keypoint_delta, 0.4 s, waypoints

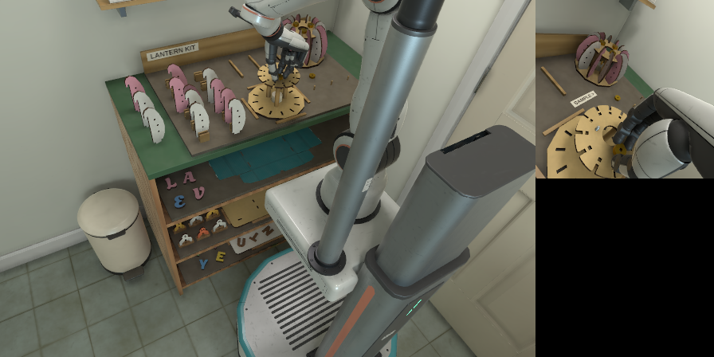R 84 686 1051, -1 100 1, 69 0 72, 14, tips 20 47 177, 34 82 178, 9 84 178, -14 61 80, -31 60 72. Base. Camera 1699, 5 75 65, 100 -7 0

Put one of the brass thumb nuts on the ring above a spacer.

R498503501506500523501499471t500511497i498492498m500497499r500500500l501500500 B500500500
